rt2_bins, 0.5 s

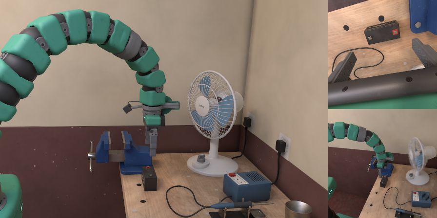R 527 315 1028, 0 0 -100, 1 100 0, 110. Camera 348 -849 1465, 18 95 -25, 98 -17 4

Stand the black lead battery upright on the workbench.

1 128 128 128 128 128 128 0
